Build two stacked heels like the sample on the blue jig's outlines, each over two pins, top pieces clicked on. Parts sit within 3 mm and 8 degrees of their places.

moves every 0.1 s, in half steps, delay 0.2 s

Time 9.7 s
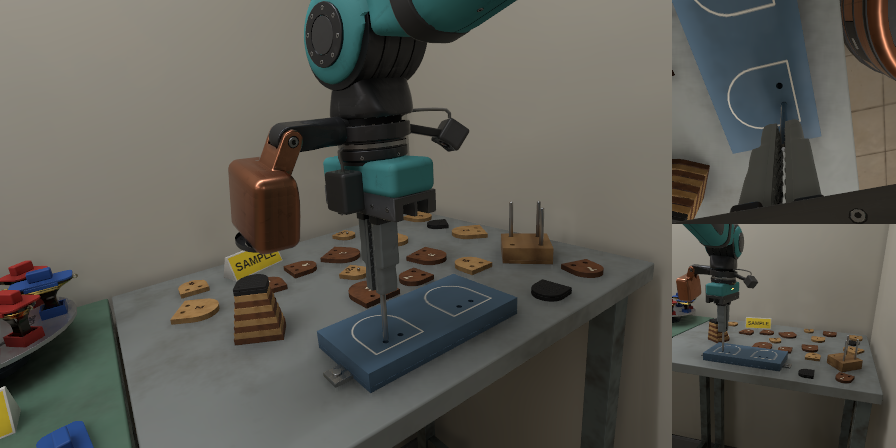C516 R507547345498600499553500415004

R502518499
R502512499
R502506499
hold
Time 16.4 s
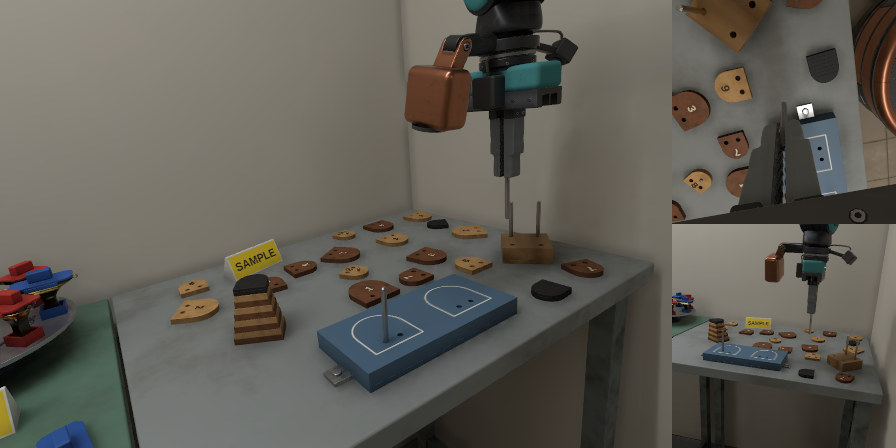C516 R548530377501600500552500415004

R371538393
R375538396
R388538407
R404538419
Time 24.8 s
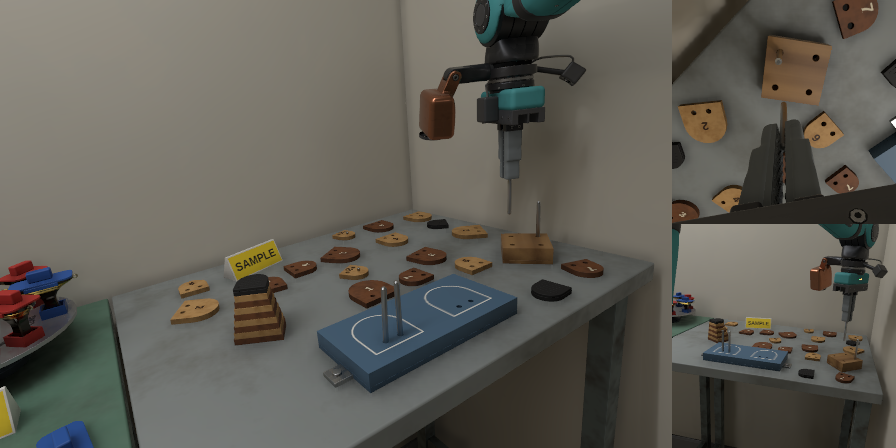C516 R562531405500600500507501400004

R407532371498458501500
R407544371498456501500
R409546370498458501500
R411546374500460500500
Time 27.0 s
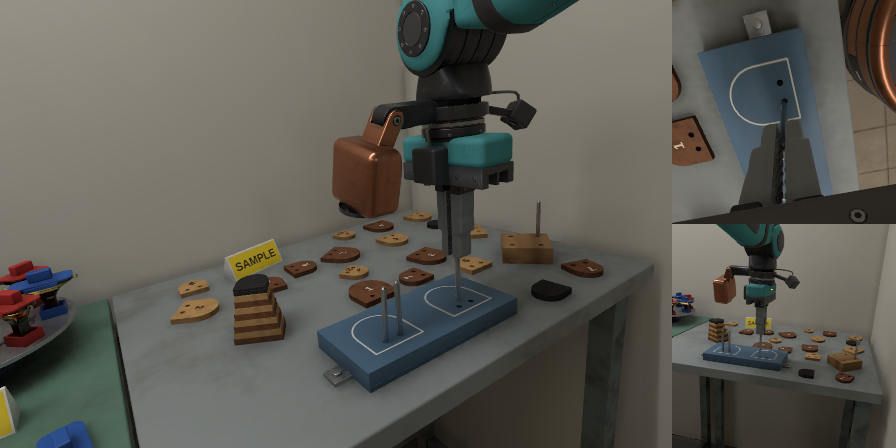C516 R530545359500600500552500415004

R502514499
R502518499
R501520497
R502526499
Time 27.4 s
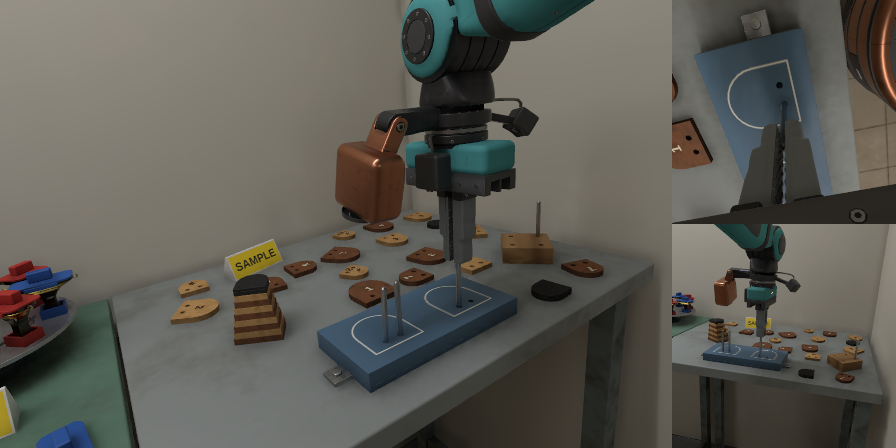C516 R530547359499600500552500415005

R500520500
hold
hold
hold
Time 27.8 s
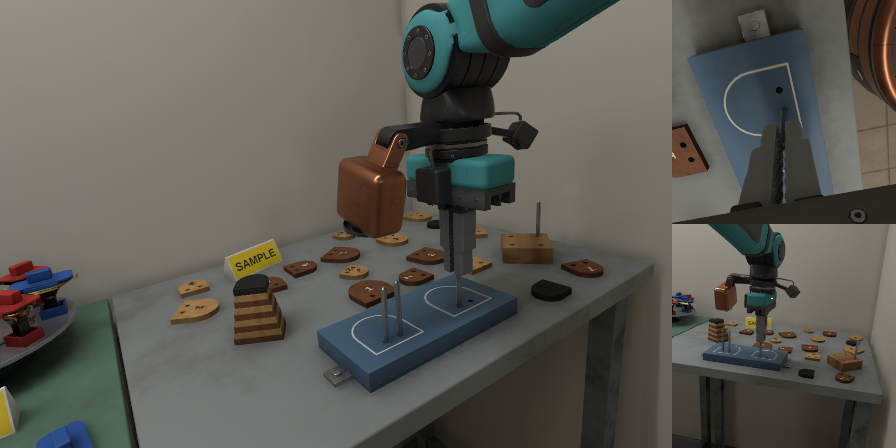C516 R530551359499600500552500415004

R501498497500500500518
hold
hold
hold
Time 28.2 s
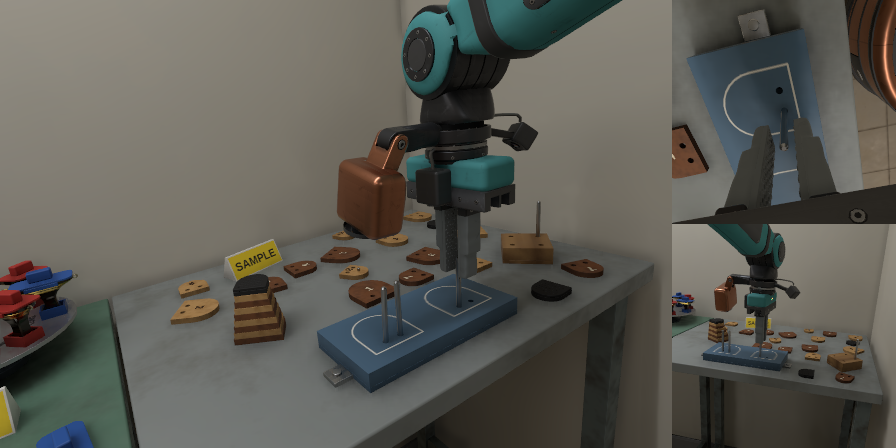C516 R530551359499600500552500415022

R503482501
R504456503
R519426517500508500500
R540406539500520500500
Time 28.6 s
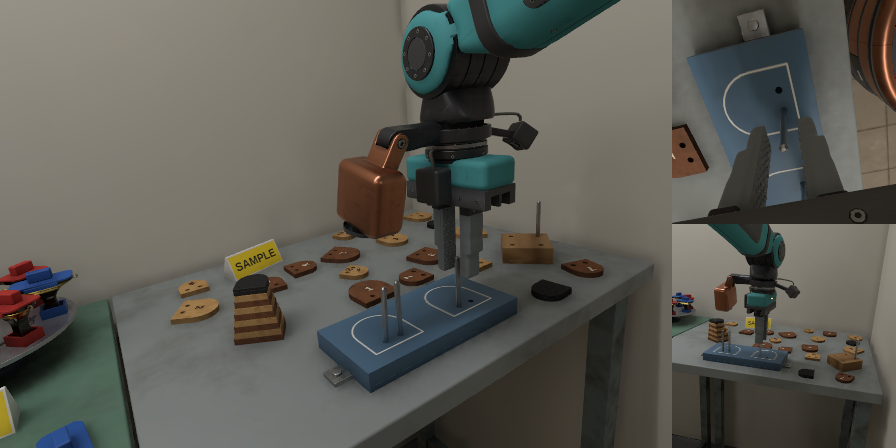C516 R530547359499600500552500415022

R567414566500536500500
R588440588500552500500
R600472600500564500500
R605492606501574497500
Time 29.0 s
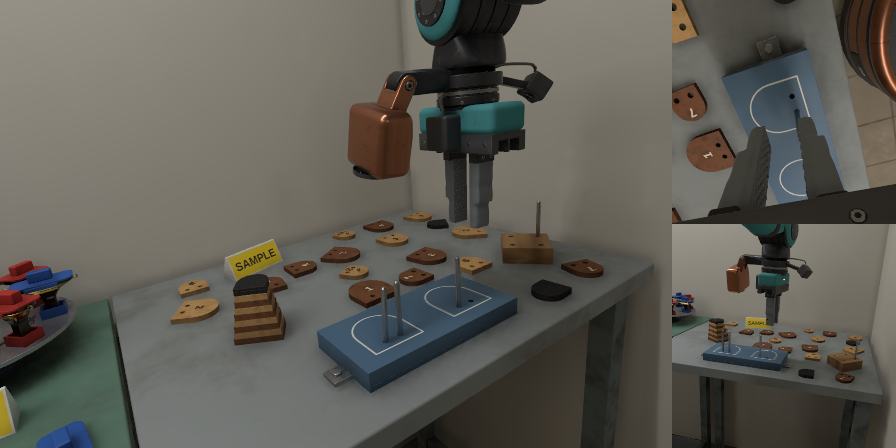C516 R538535368498600500538500408022

R608502607501578497500
R608506607501580497500
R608510607501578497500
R605512606501574497500
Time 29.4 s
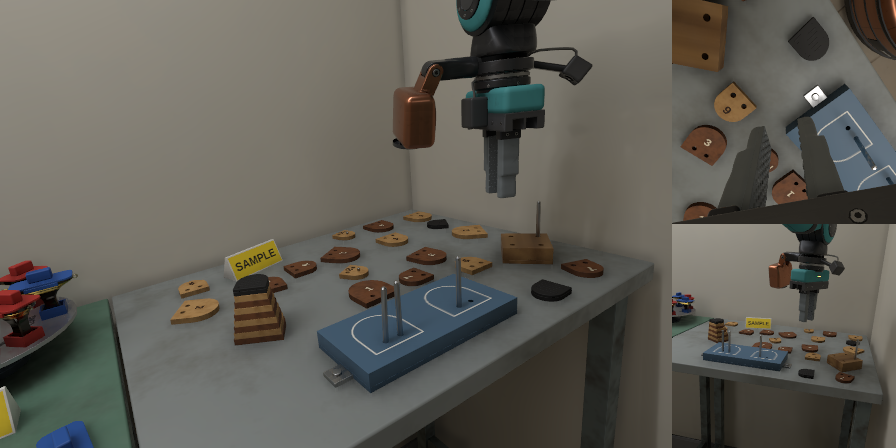C516 R554535385499600500498500400022

R600518600501566497500
R587526586502552499500
R567532566502538499500
R543536540502522499500
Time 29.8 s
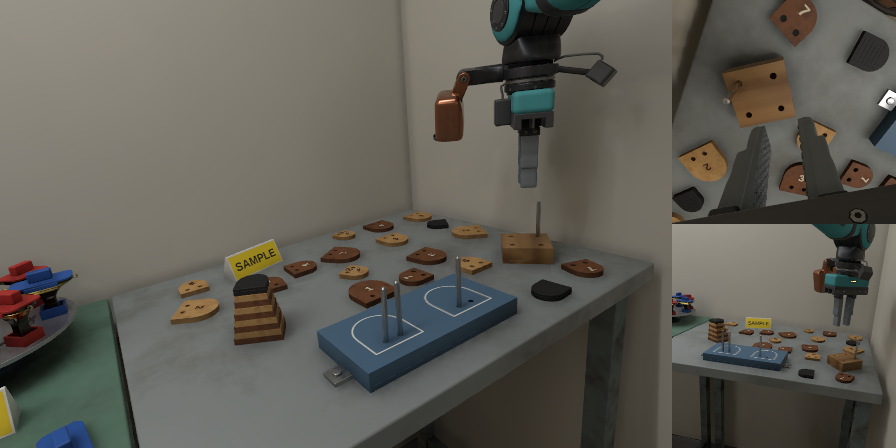C516 R572538403499600500459499409022

R521530520
R508520507
hold
hold
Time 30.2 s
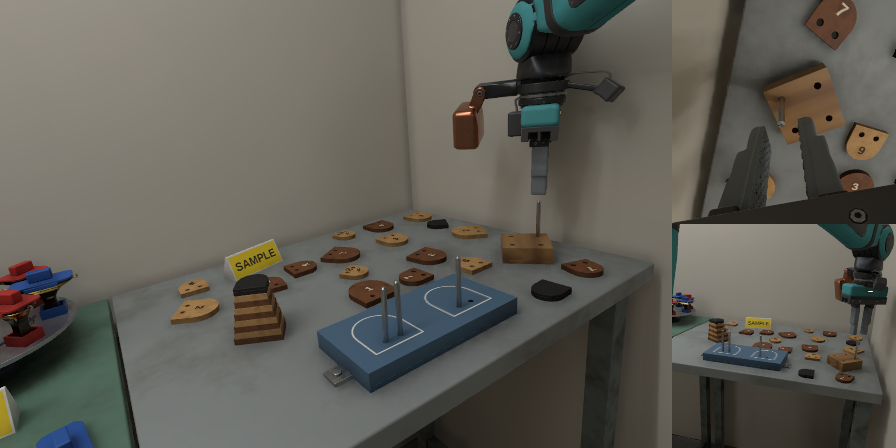C516 R576543407500600500452500412022

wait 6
R499504498
R499512498
R499528498
R500540500
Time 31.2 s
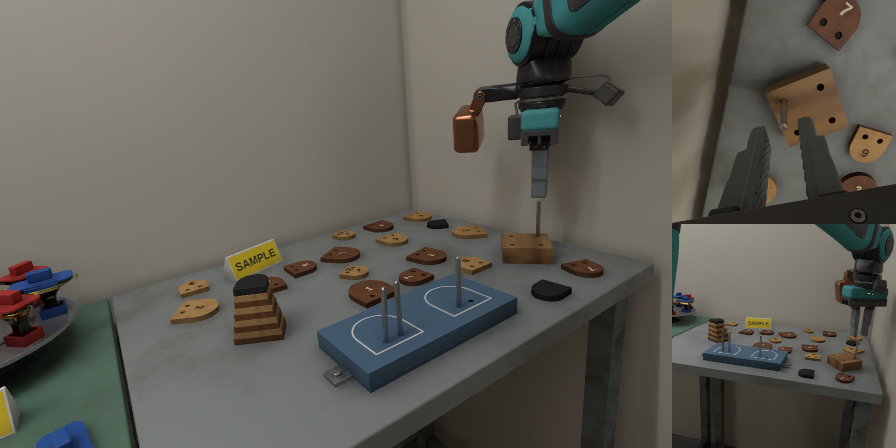C516 R576544407500600500452500412022

R499538498
R499528498
hold
R501504497500500500478
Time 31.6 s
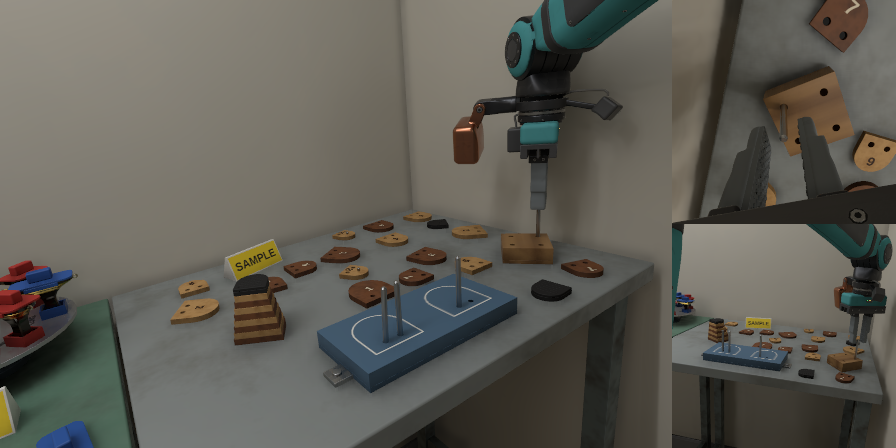C516 R576550407500600500452500412022

hold
hold
hold
R499494498
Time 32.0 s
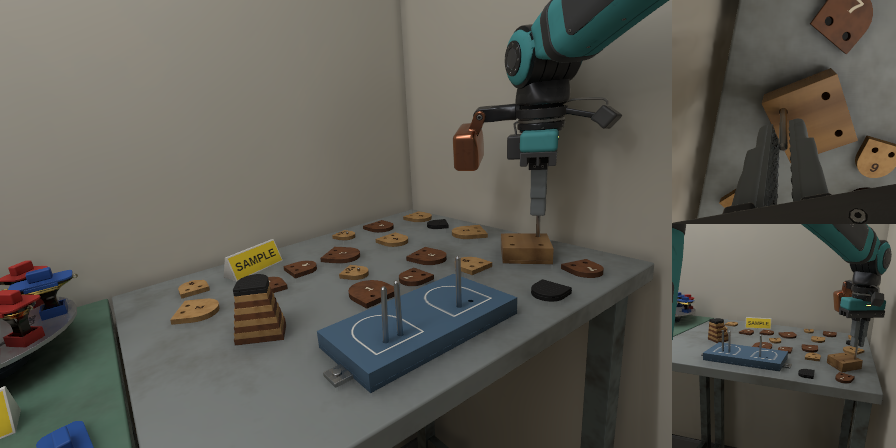C516 R576551407500600500452500412005

R499470498
R498438497
R492398491500496500500
R481372479500490500500
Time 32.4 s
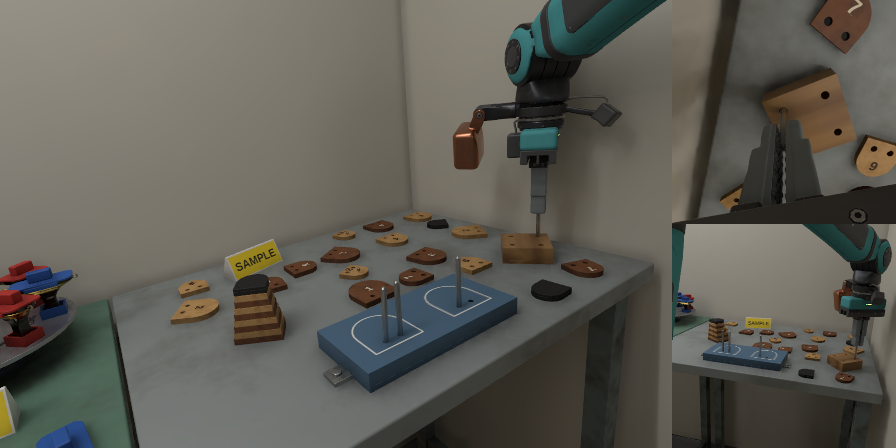C516 R575548407500600500452500412005

R458372455500476500500
R437394428500462500500
R416432407500444500500
R405468395500430500500
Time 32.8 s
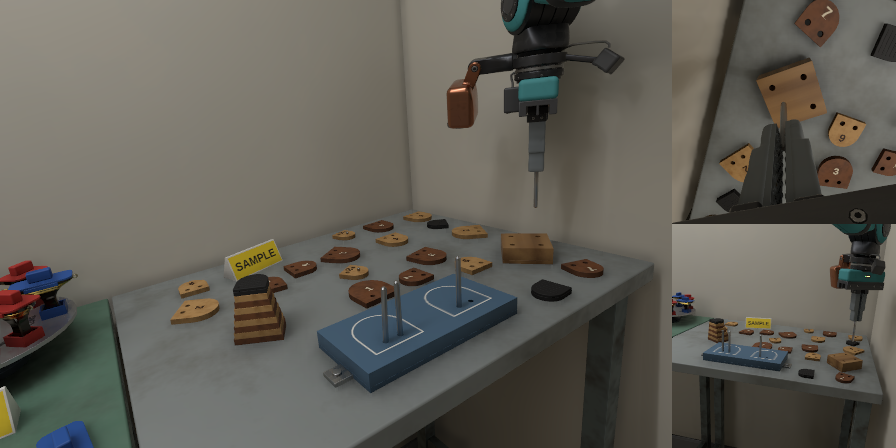C516 R570529401500600500462500408005

R400494391500422500500
R400506391500418500500
R399510389498418501500
R400516391498420501500
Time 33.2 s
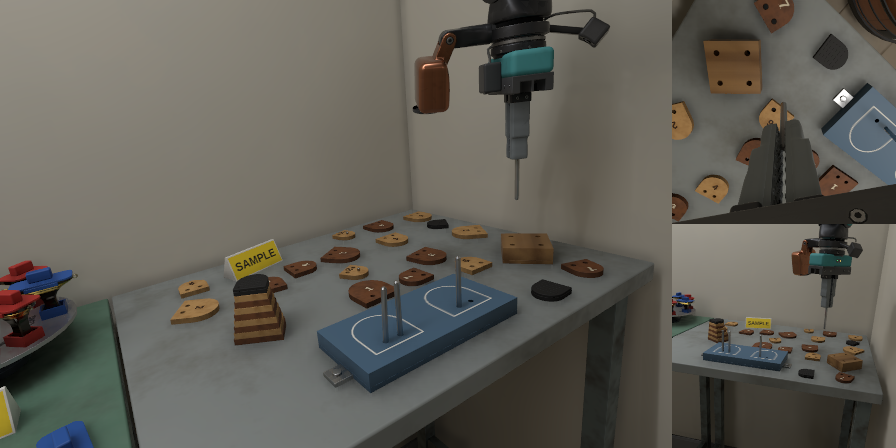C516 R555525385501600501501501400005

R404534394498428501500
R411556403498438501500
R432578424498456501500
R454588448499472503500
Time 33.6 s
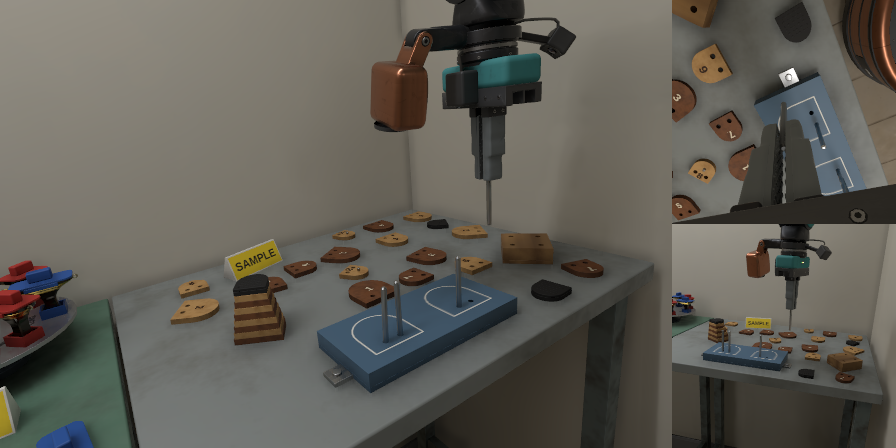C516 R540529368501600501541500409005

R475580473499486503500
R490562487
R497536495
R500518496
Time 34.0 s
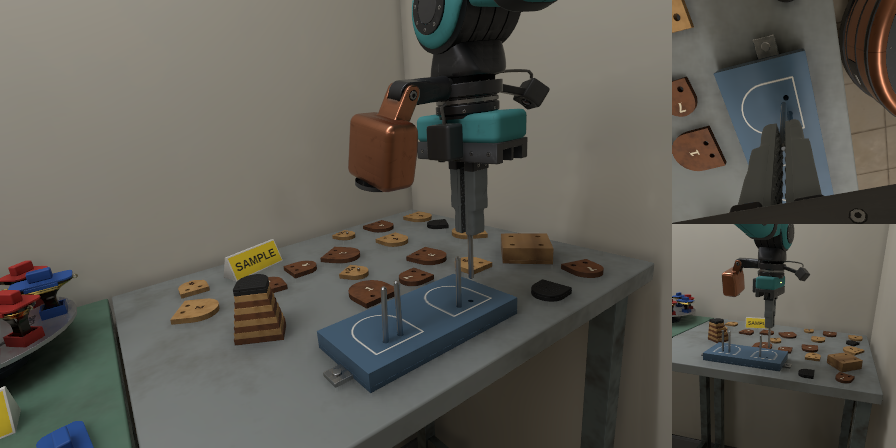C516 R534542362500600500552500415005

hold
hold
hold
R500502500
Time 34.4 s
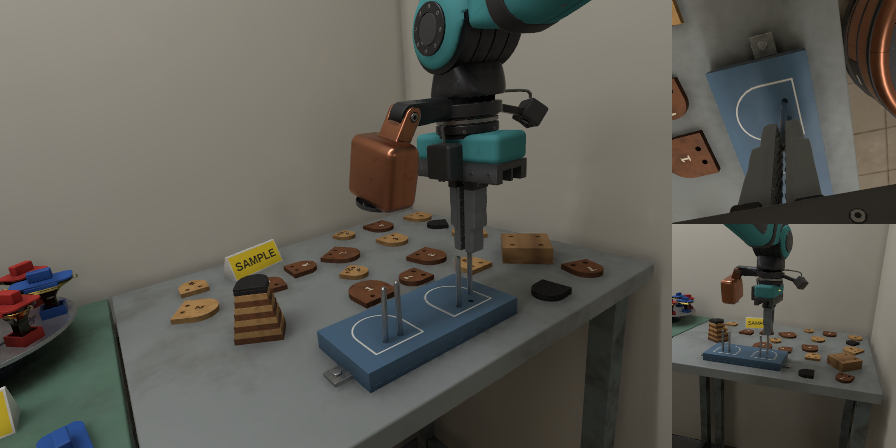C516 R534545361500600500552500415005

R499508498
R501512497
R501512497
R502514499
R502516499
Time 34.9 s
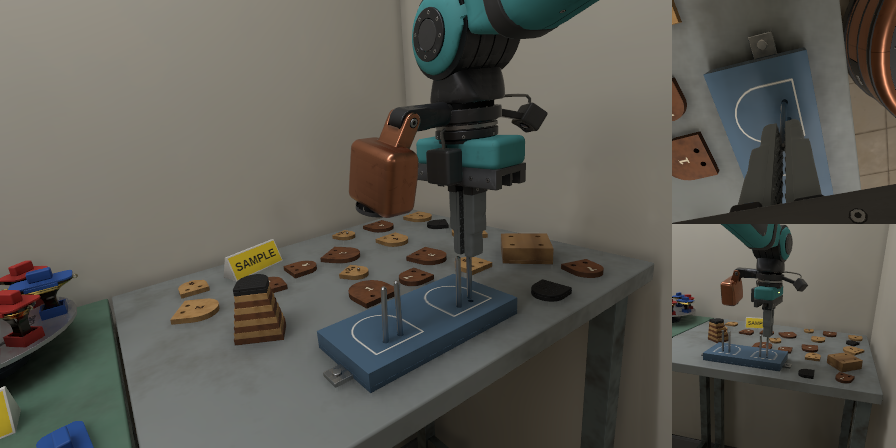C516 R534547361500600500552500415005

R502520499
R499520498
R499514498
hold
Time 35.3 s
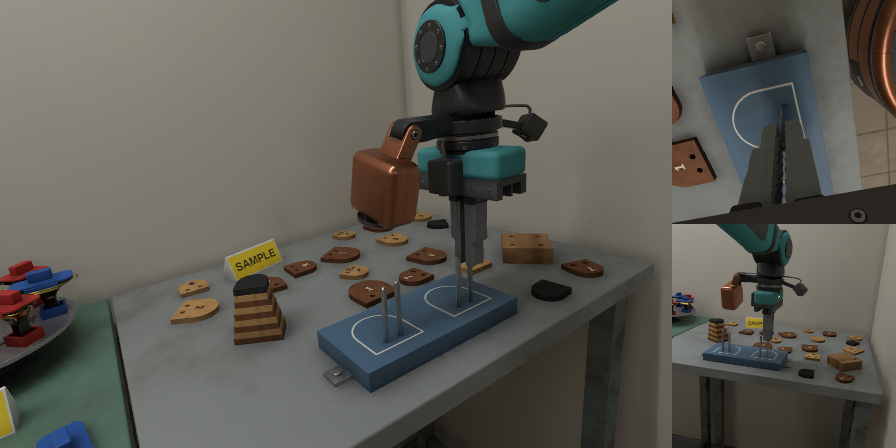C516 R534550361500600500552500415005

hold
hold
R502498499500500500513
hold
hold
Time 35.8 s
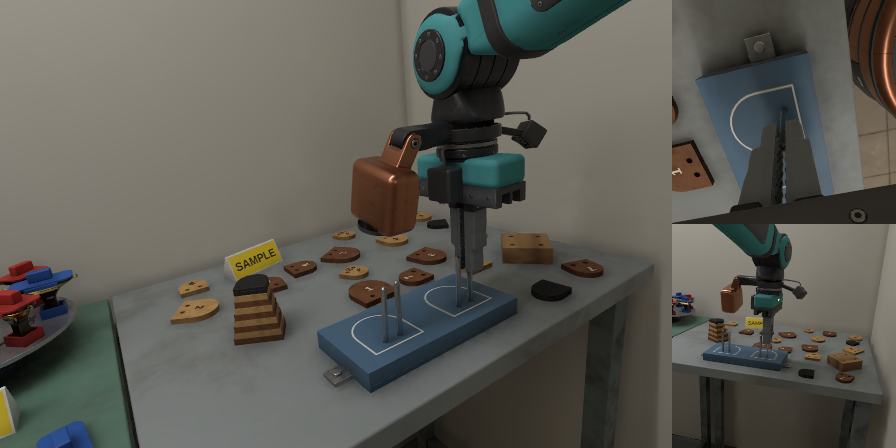C516 R534551361500600500552500415005

hold
R499492498
R493468504501506502500
R484442509501518502500
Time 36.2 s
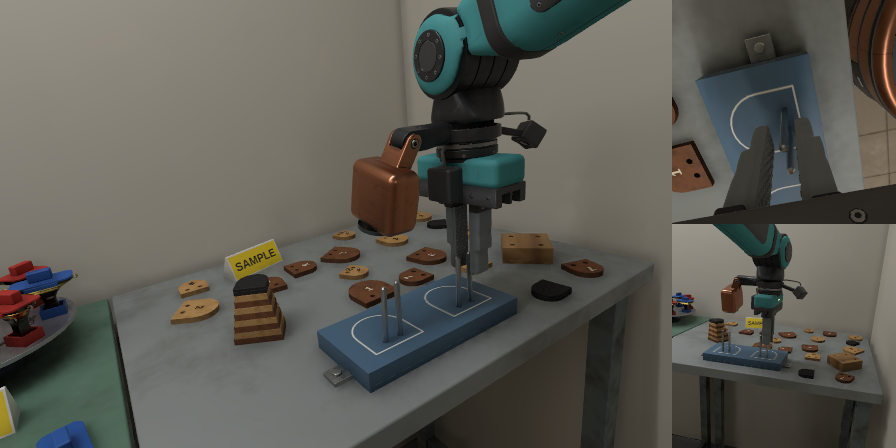C516 R534551361500600500552500415018

R467438523500548500500
R449456536500578500540
R439484543500602500540
R436506545500614500540
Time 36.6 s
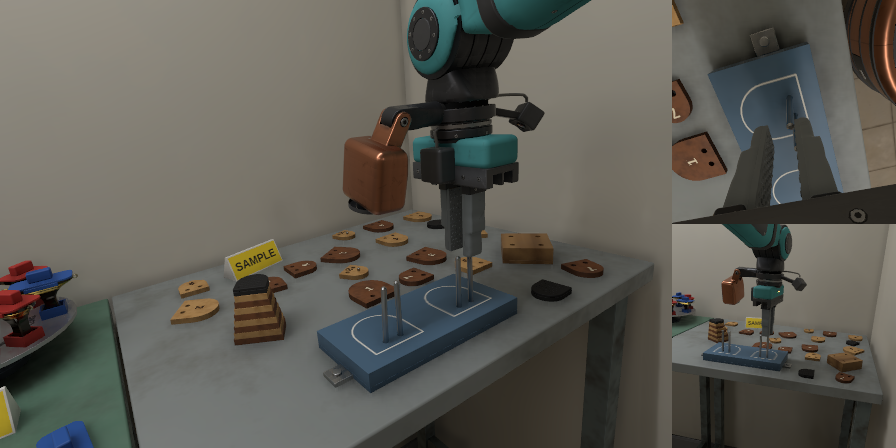C516 R531543363500600500540500408018

R439518543500616500531
R441528542500618500500
R439536543501616502500
R438544541501612502500
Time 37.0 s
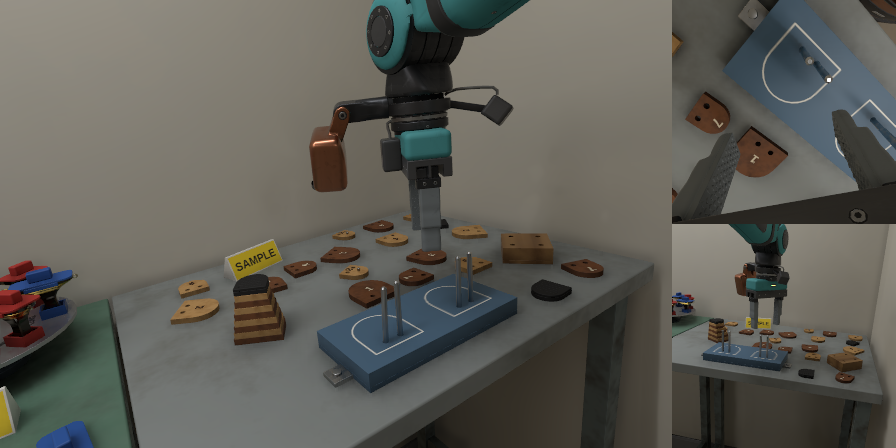C516 R519545372500600500472500404074

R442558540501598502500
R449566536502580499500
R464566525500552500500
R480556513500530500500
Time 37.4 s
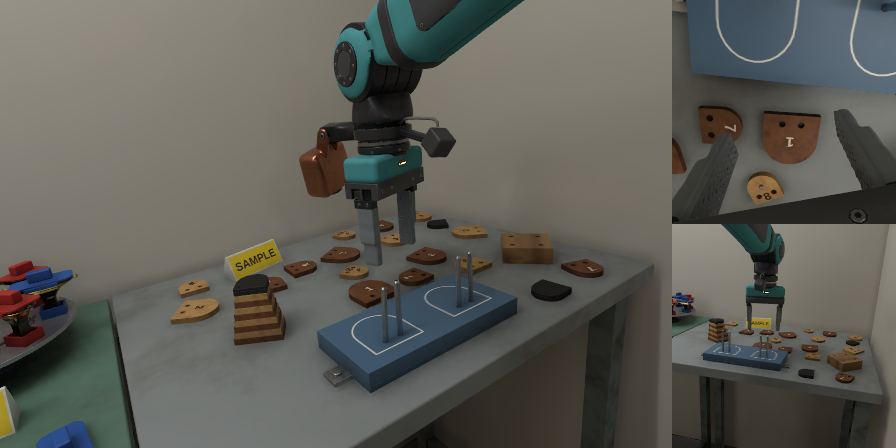C516 R510553378500600500424500435074

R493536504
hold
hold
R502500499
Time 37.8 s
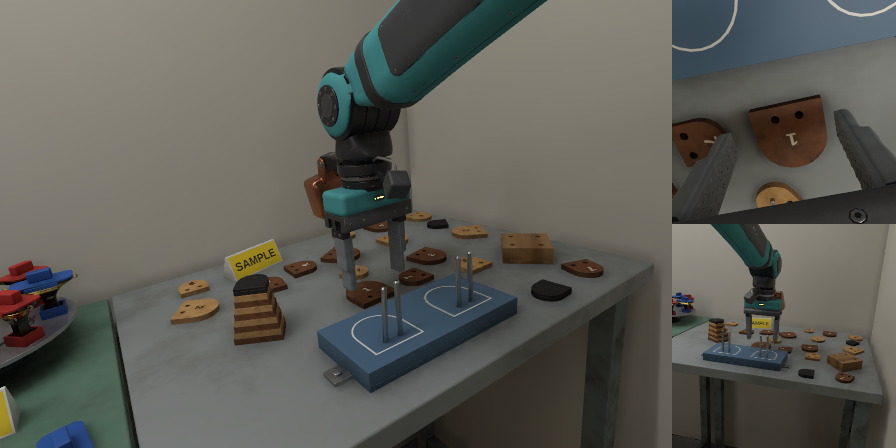C516 R507561380500600500416500445074

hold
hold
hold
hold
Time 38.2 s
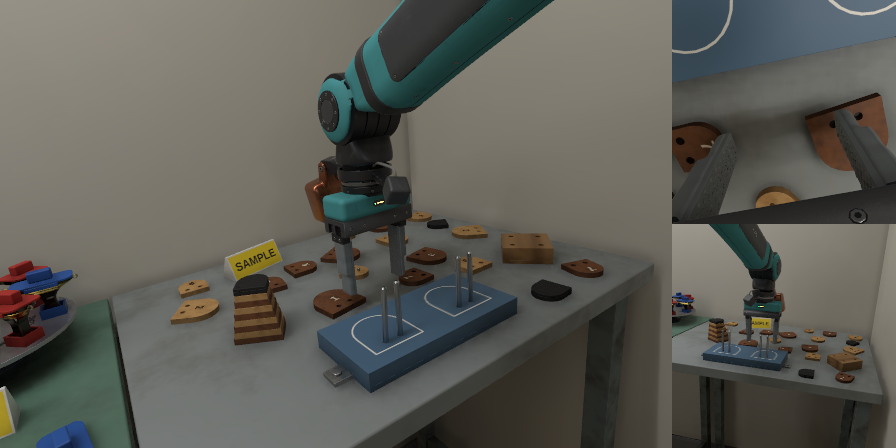C516 R507561380500600500416500445074

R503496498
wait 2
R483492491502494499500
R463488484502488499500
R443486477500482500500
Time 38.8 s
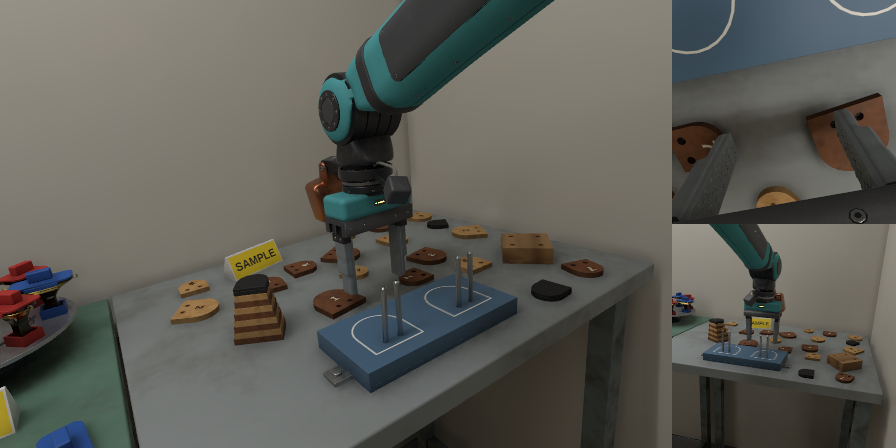C516 R507561380500600500417500445074

R435488474500480500500
R448498481
R464508486501490502500
hold
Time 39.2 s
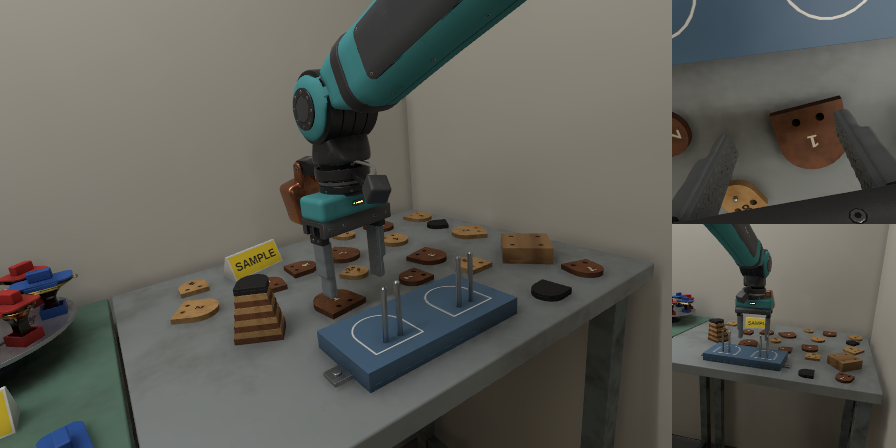C516 R497560376501600500423501436074

R494506494
hold
hold
hold
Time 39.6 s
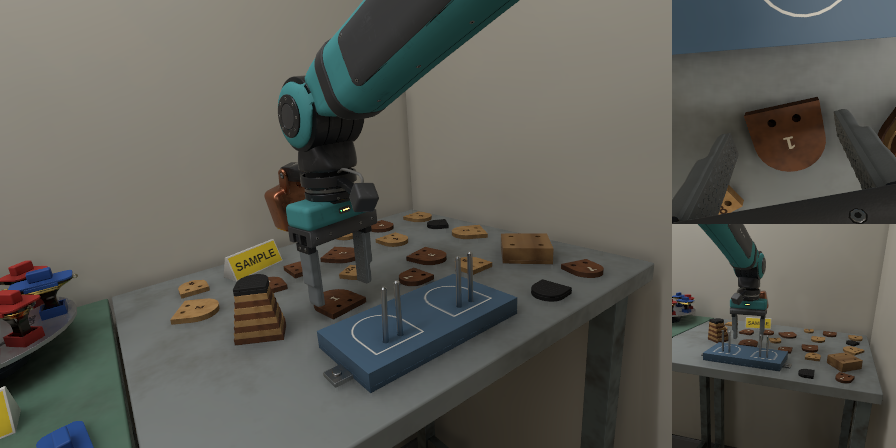C516 R495561376500600500424500435074

R502514499
R502530499
R502534499
R502526499
hold
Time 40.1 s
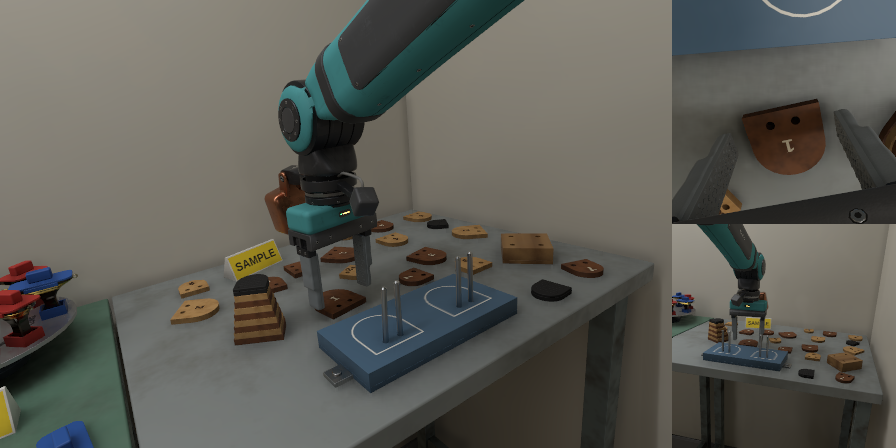C516 R495564376500600500424500435074

R503504498500500500474
hold
hold
R502498499
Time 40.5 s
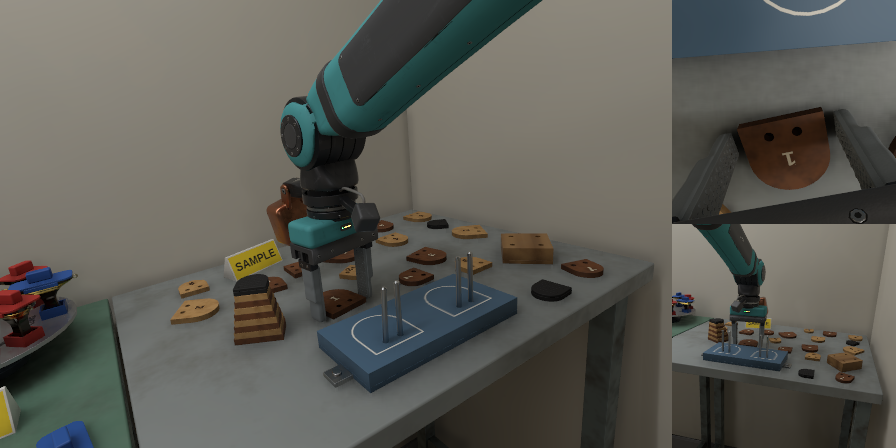C516 R495567376500600500424500435059

R502494499
R505470493
R510440481
R521408452500502500500
R534392421
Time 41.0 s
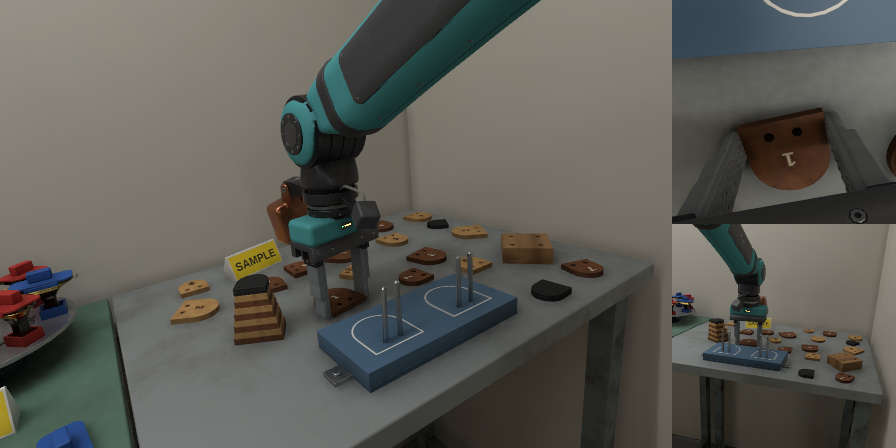C516 R496564375500600500424500435059

R546392394
R552402381500502500500
R551424382
R546448394500504500500
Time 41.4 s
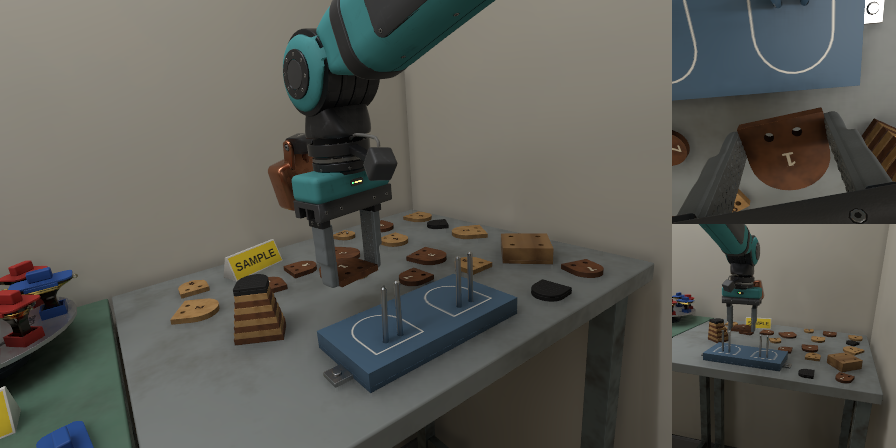C516 R502547361500600501423500436059

R535480423
R523502451
R511512475
hold
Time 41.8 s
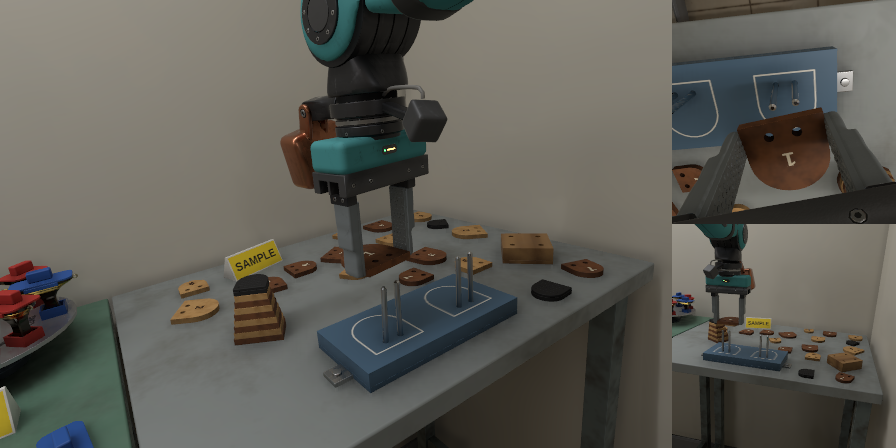C516 R508542347500600501422500437059

hold
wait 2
R502504499
R502510499
R501514497
